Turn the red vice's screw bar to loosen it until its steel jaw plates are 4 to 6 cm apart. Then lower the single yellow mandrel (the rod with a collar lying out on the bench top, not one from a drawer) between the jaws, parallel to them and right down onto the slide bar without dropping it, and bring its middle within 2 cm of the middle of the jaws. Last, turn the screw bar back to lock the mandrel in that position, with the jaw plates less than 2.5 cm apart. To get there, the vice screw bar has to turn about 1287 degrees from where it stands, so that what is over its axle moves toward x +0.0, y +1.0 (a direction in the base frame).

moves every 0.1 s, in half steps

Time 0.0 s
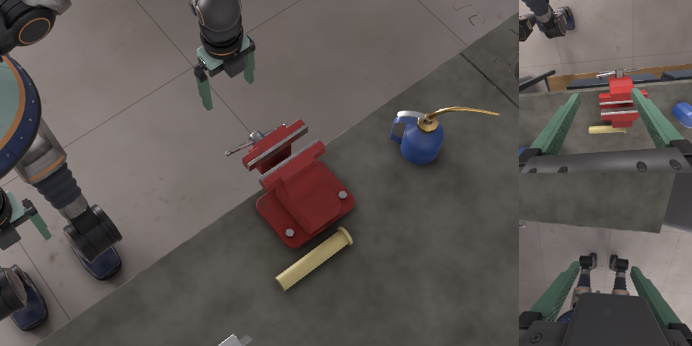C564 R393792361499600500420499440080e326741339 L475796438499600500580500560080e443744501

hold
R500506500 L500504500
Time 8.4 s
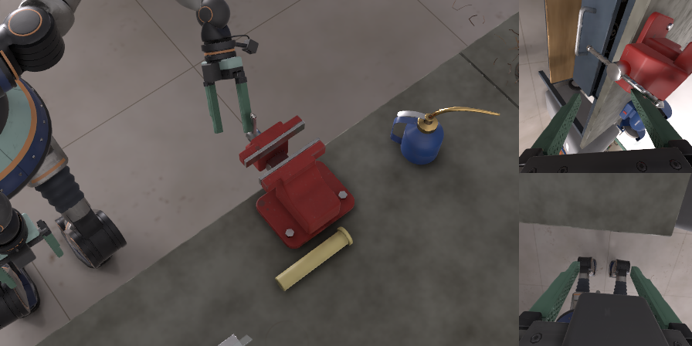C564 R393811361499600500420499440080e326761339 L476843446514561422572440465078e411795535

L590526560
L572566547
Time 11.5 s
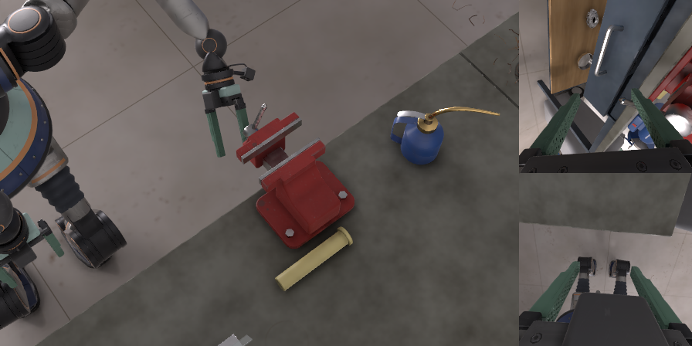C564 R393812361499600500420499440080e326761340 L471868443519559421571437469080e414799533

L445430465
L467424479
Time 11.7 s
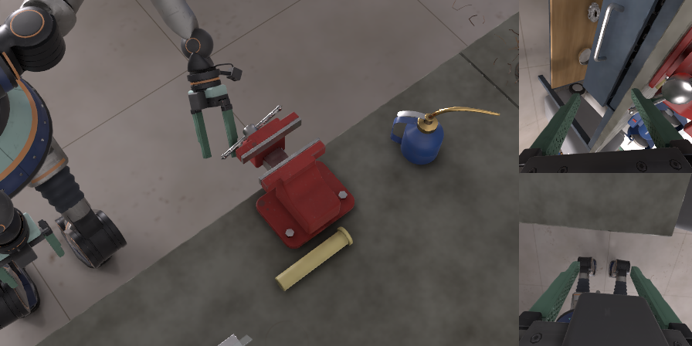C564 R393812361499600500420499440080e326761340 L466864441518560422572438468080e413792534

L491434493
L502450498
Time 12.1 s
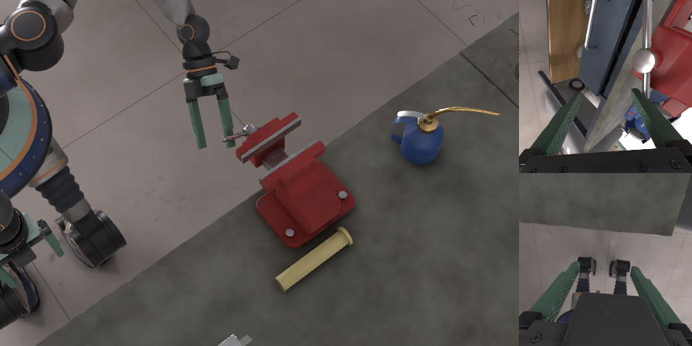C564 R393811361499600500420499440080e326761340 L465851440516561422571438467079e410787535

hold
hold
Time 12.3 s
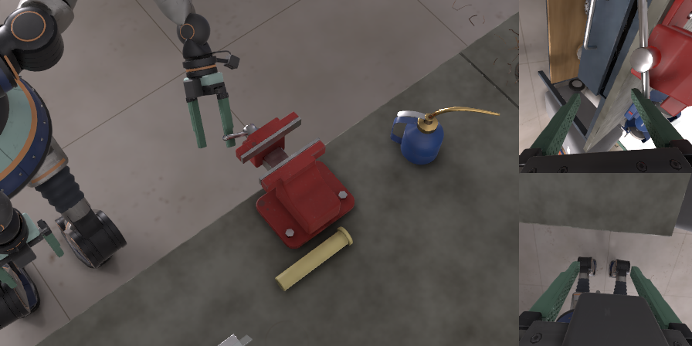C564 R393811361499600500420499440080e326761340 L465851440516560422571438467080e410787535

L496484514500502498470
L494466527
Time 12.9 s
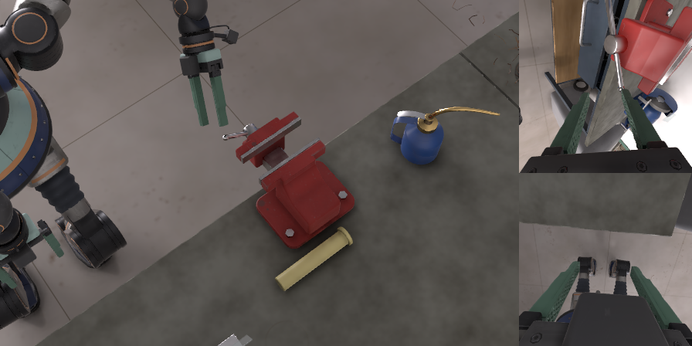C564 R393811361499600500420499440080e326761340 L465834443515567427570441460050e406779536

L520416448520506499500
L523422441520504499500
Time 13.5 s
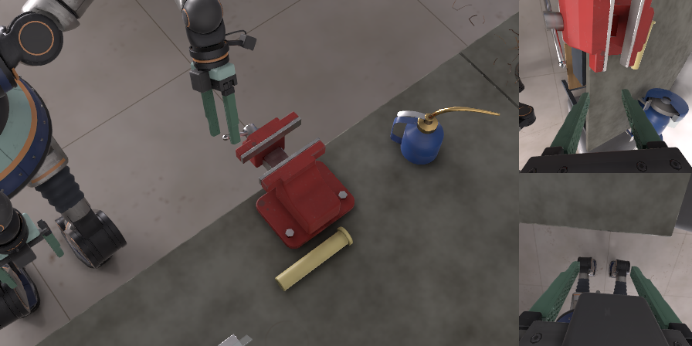C564 R393812360499600500420499440080e326761340 L473814423511583445567453443050e433775519

L519494454509502497500
L519496454509502497500
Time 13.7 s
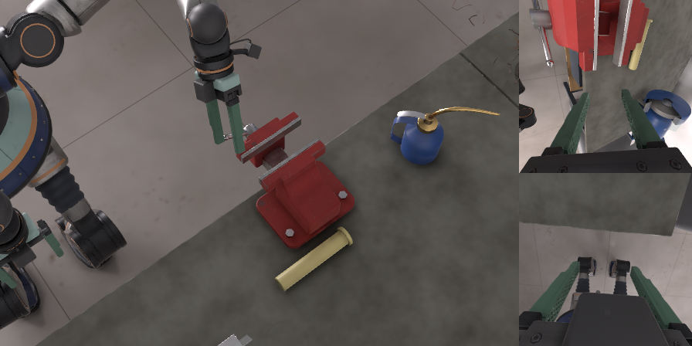C564 R393811361499600500420499440080e326761340 L475814418511584448566454440050e440782513

L523498453510502500500e572624398
L524500447510502500500
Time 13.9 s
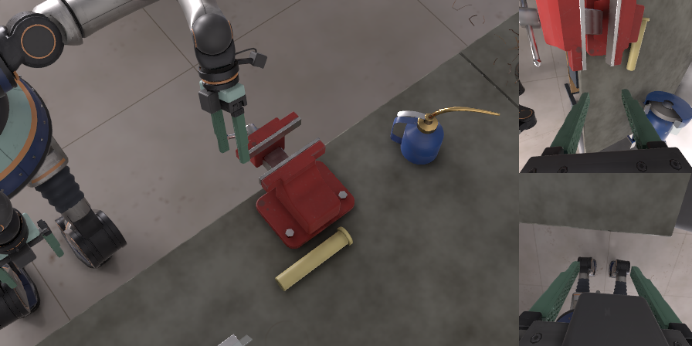C564 R393811361499600500420499440080e326761339 L478814414511586451566457439050e448796502

L521498439512502498500
L527502431516502498500
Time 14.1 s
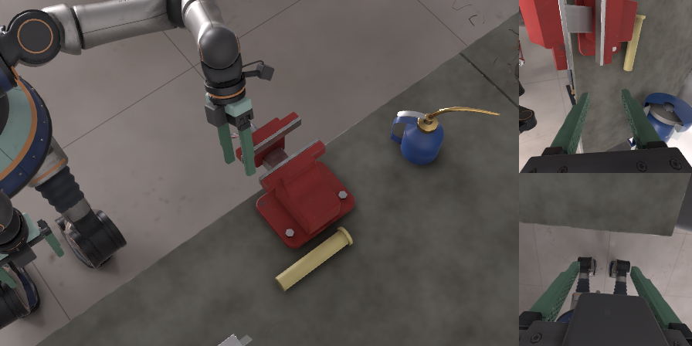C564 R393811361499600500420499440080e326761339 L480814407510588454565459436050e453802489

L533502416518504499500e526496370
L536508406521506497500e515474373
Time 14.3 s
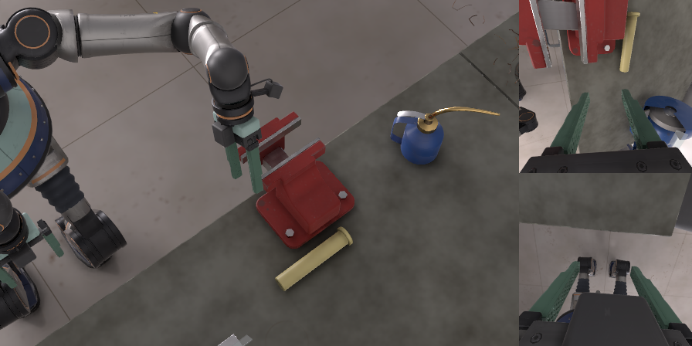C564 R393812361499600500420499440080e326761340 L484814398509591461564464432050e456803474

L536518408521506495500
L535536414521504497500
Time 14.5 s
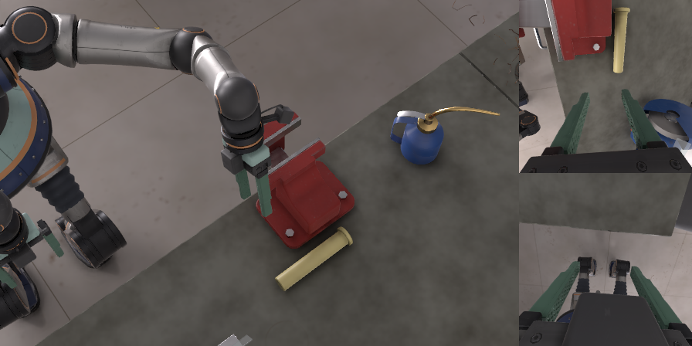C564 R393811361499600500420499440080e326761339 L488816388509594468563470428050e457799461

L534556420521504497500
L533568428521506495500
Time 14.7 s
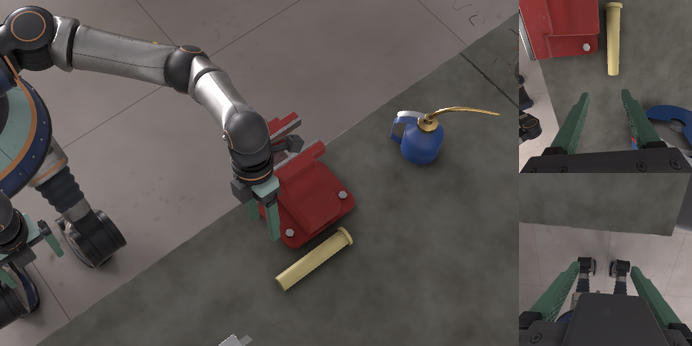C564 R393812361499600500420499440080e326761339 L491822380509597476561476425050e455798449

L529576440521506495500
L523572457517504496500
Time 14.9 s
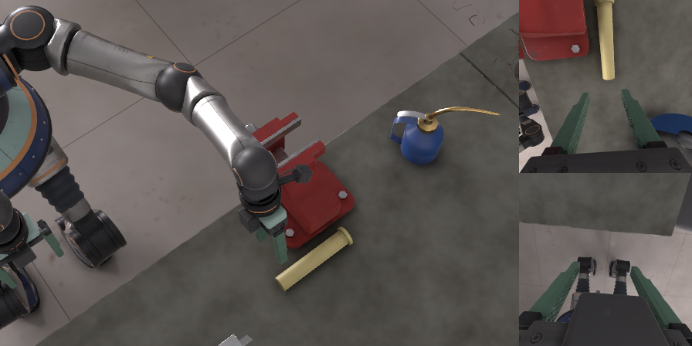C564 R393812361499600500420499440080e326761339 L493828374509598482560480422050e452796439

L518560476510502498500
L511542492507502497500
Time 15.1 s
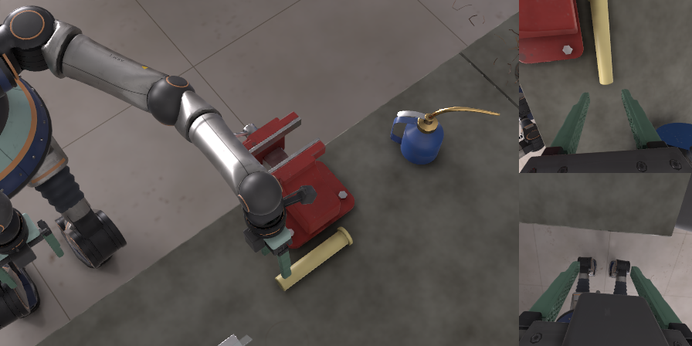C564 R393812361499600500420499440080e326761339 L495837370509599489559486420050e449795433

L507518497
hold
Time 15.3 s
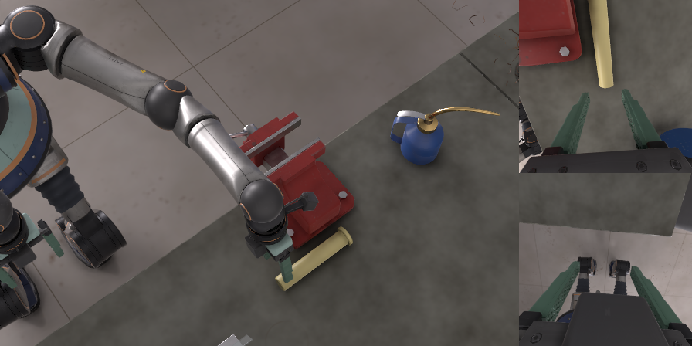C564 R393812361499600500420499440080e326761339 L496839370510599490558487420050e449796432

L502500500
hold
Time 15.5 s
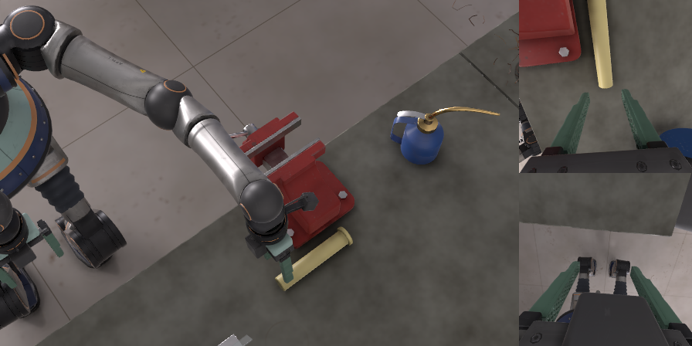C564 R393811361499600500420499440080e326761339 L496839370510599490558486420050e449796432

hold
L502510498
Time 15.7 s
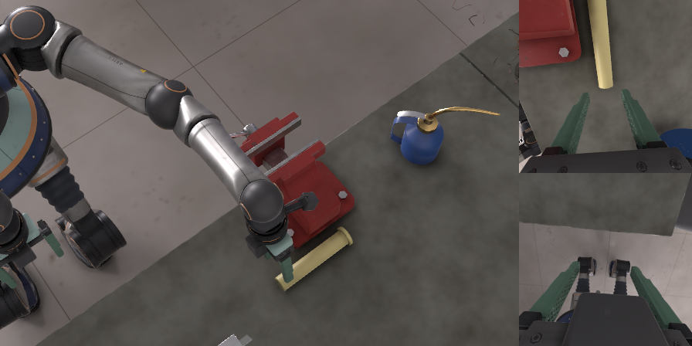C564 R393811361499600500420499440080e326761339 L496839370510599490558486420050e449796432

L503524496500498500500
L505540495
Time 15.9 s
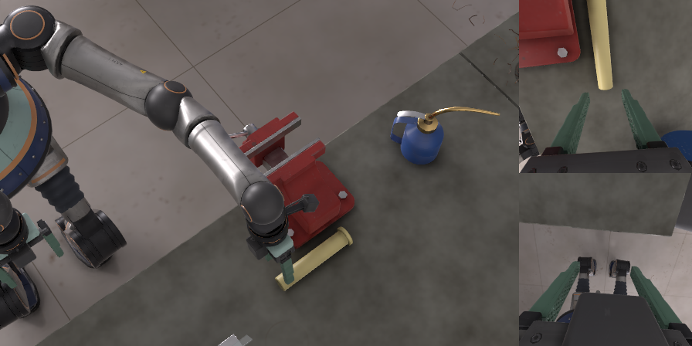C564 R393811361499600500420499440080e326761339 L496841370510599490558486420050e449797432

L505550495502498498500
L505550495
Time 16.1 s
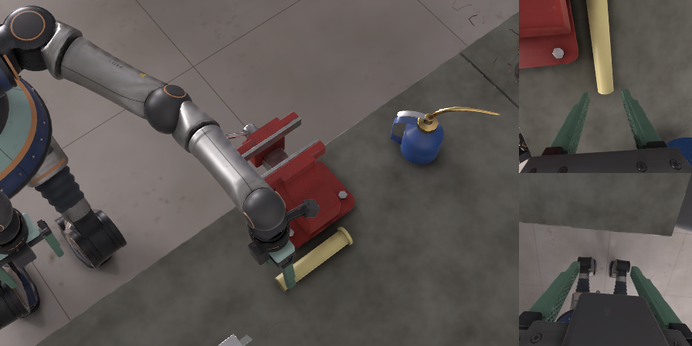C564 R393811361499600500420499440080e326761339 L497847369511599491559486420050e448799431

L505546495
L505538497
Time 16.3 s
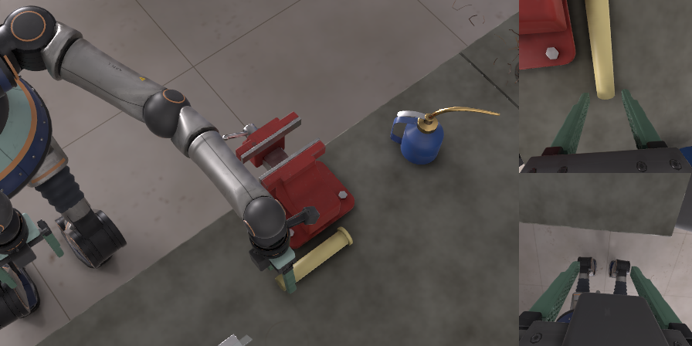C564 R393811361499600500420499440080e326761339 L497852369511599491559487420050e447801430

L505528497
L502516498
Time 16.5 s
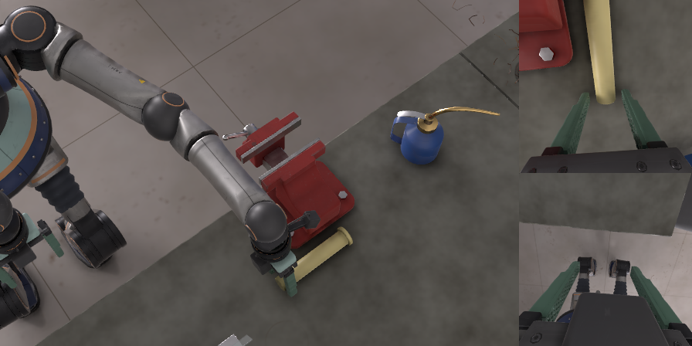C564 R393811361499600500420499440080e326761339 L498855368511599491559487420050e446802429

hold
hold
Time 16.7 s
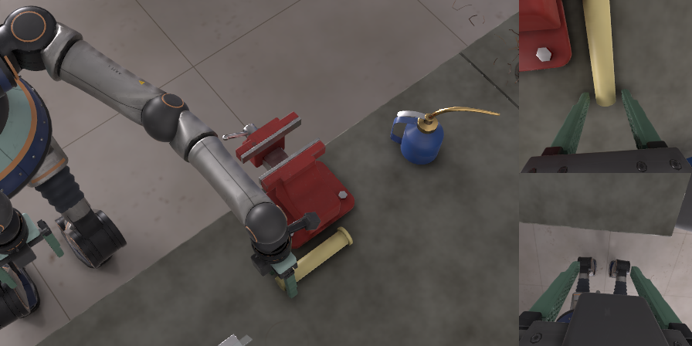C564 R393811361499600500420499440080e326761339 L498856368511599491559486420050e446802429

hold
L500498500500500500460
L500498500500500500460
L500500500500500500460
hold
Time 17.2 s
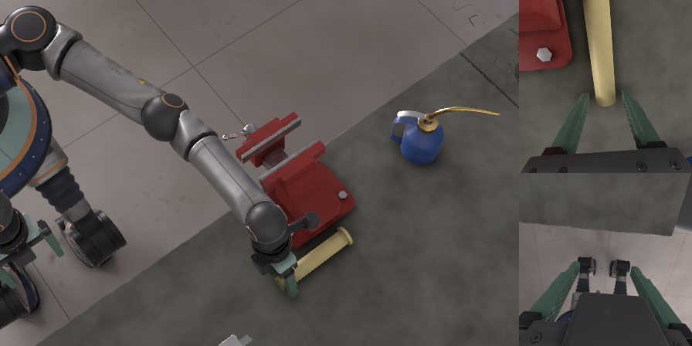C564 R393811361499600500420499440080e326761339 L498856368511599491559486420050e446802429

hold
hold
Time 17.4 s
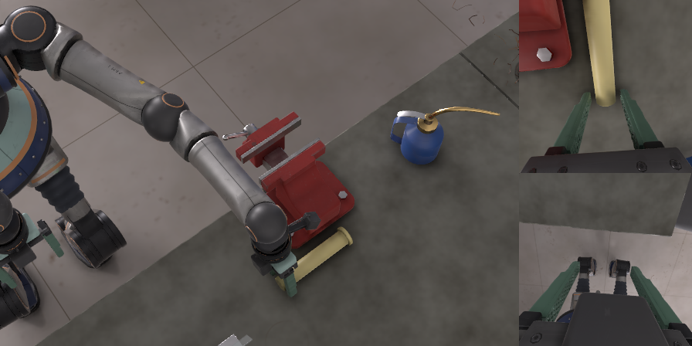C564 R393811361499600500420499440080e326761339 L498856368511599491559486420041e446802429

L500500500500500500460
hold
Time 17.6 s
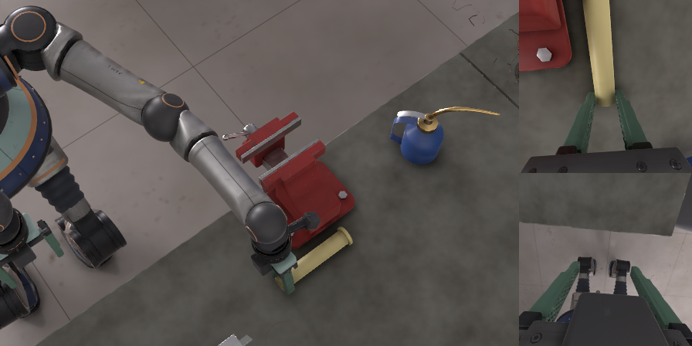C564 R393811361499600500420499440080e326761339 L498856368511599491559486420030e446802429

hold
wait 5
L500496500
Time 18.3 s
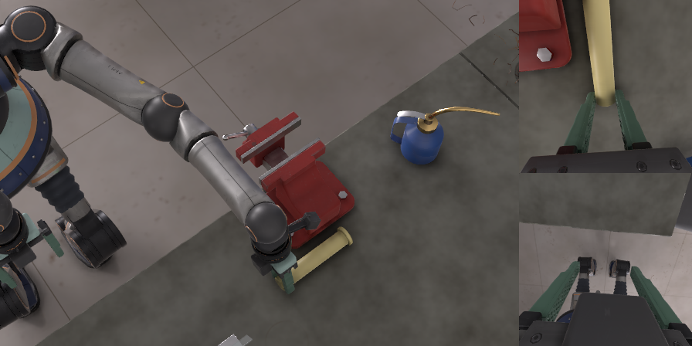C564 R393811361499600500420499440080e326761339 L498856368511599491559486420030e446802429

L500480500
L500456500
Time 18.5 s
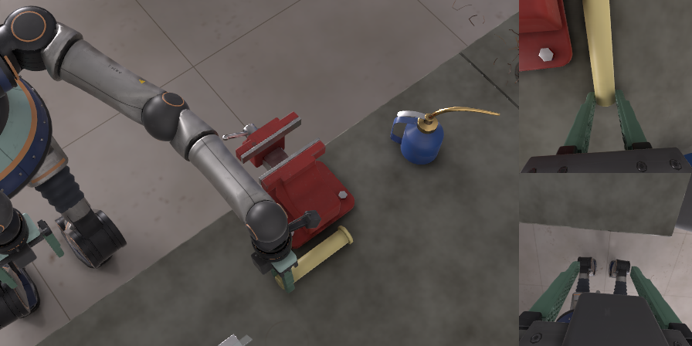C564 R393812361499600500420499440080e326761339 L498853368511599491559486420030e447801429

L497430506
L494408513500500500500
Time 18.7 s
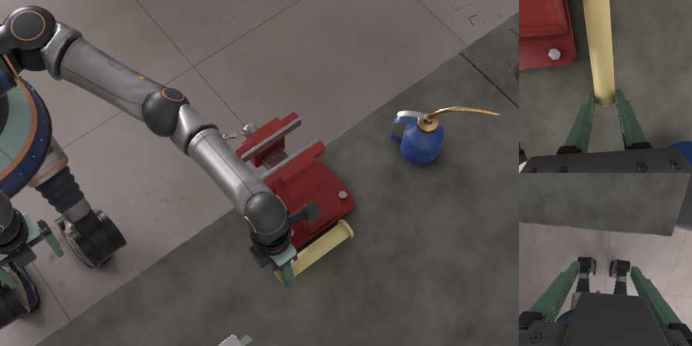C564 R393812361499600500420499440080e326761339 L498845369511599491559486420030e447798430

L491398521
L488398526
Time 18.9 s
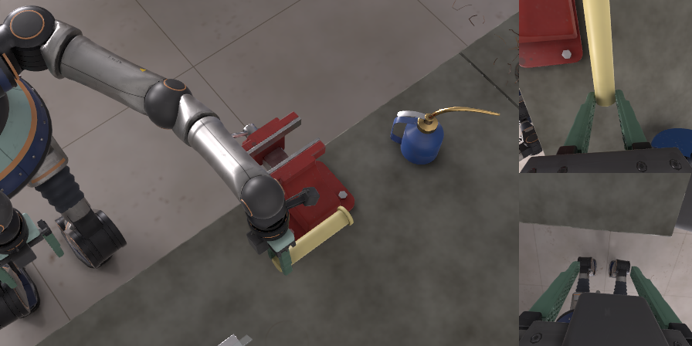C564 R393811361499600500420499440080e326761339 L497836371511599491559486421030e449795432

L482408542e522474542
L475424559e527486563
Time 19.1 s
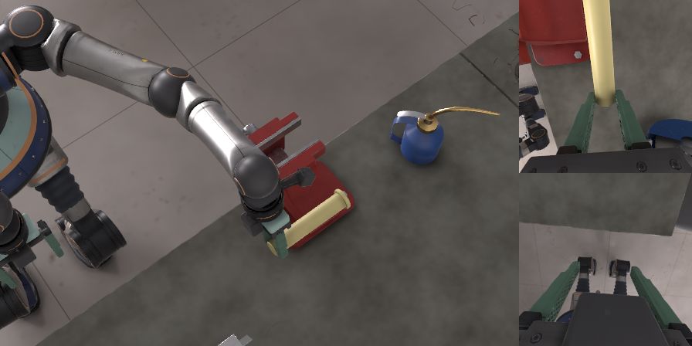C564 R393811360499600500420499440080e326761339 L495826375511599490559486421030e451792436

L468450578e533504588
L462474591e531510606
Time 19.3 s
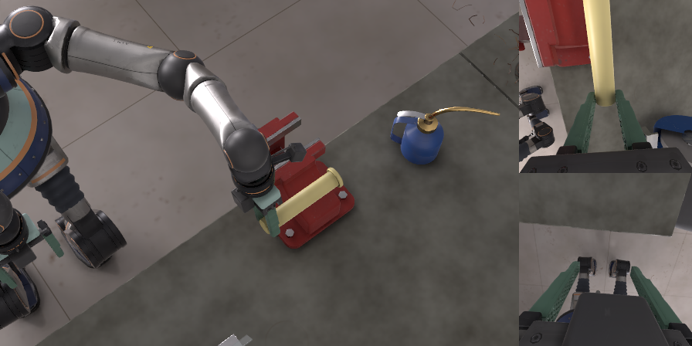C564 R393812361499600500420499440080e326761339 L492820383512599490559485421030e454792445

L459490599502498502500e525502617
Re498498500 L457500599e514490621
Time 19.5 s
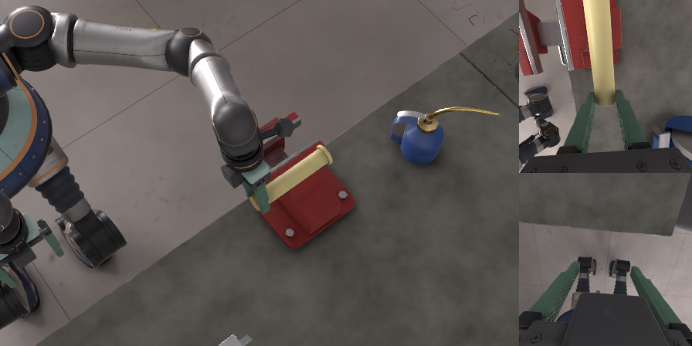C564 R393811361499600500420499440080e326761339 L488818393512599490560485421030e457792458

L457510595e502492620
L460516589
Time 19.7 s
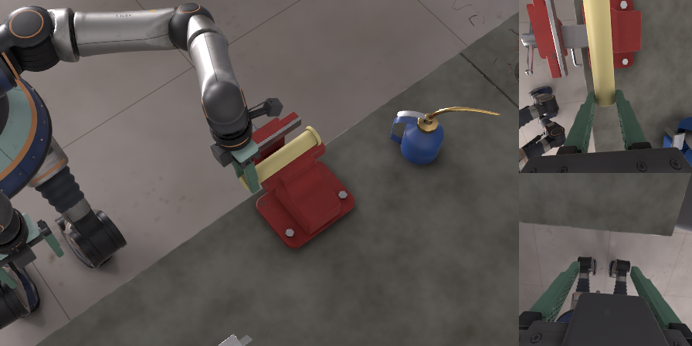C564 R393812361499600500420499440080e326761339 L482819406512599491560485421030e457791471

L469520570
L479522545
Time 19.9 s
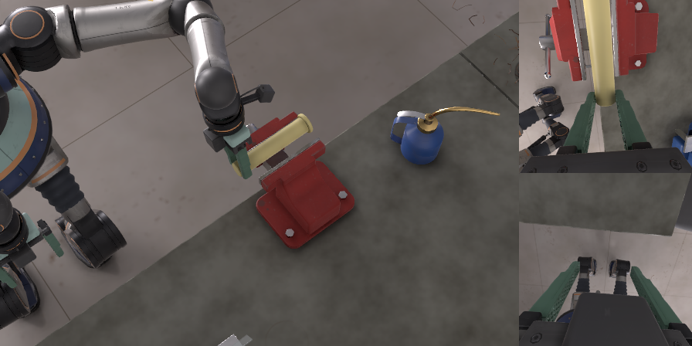C564 R393811361499600500420499440080e326761340 L479821413511599491560486421030e456792480

L490514523
L497506508
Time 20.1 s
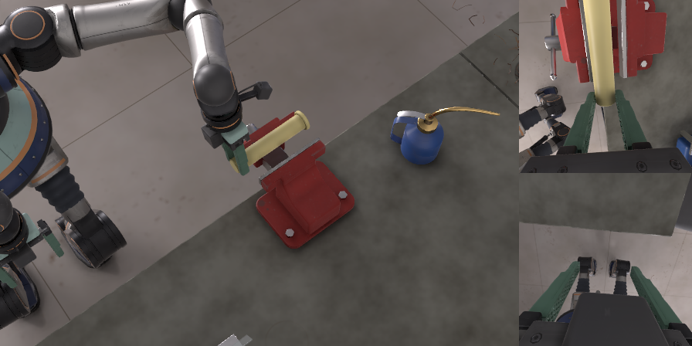C564 R393811361499600500420499440080e326761340 L478822415511599491560486421030e456793483

hold
hold
L505506497
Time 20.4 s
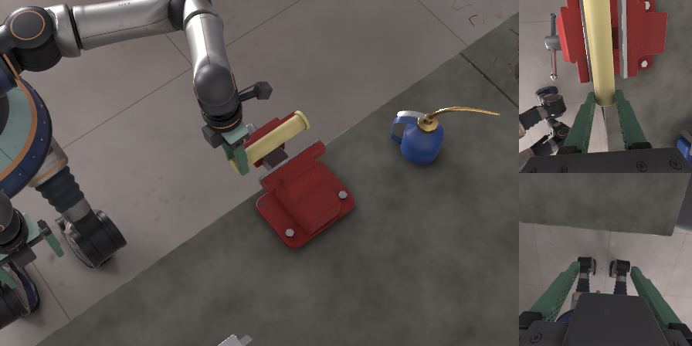C564 R393811361499600500420499440080e326761340 L478823415511599491560486421030e456793483

L509514493
L512524490500500498500
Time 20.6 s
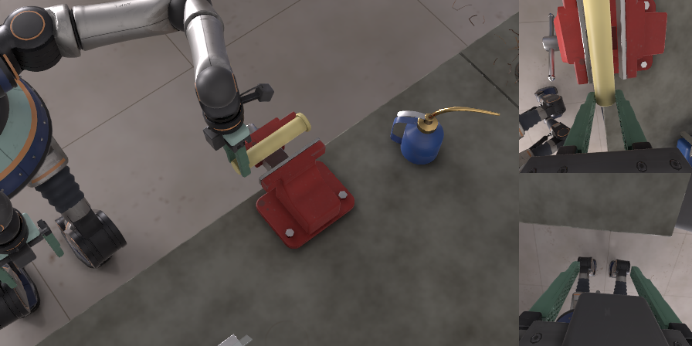C564 R393811361499600500420499440080e326761340 L479824414511599491560486421030e456793483

L511534492
L507538495
